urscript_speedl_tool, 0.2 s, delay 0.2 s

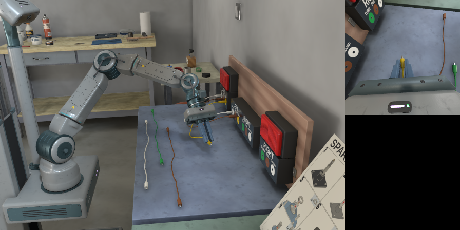R 110 523 1067, 24 75 -61, -93 0 -37, 11. Base. Camera 589, -1 37 93, 100 4 0

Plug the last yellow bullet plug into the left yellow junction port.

speedl(in_tool([-0.044, -0.087, -0.056, 0.47, 0.01, -0.55]), a=5)
rq_move(255)
set_base([0.000, 0.000, 0.00])
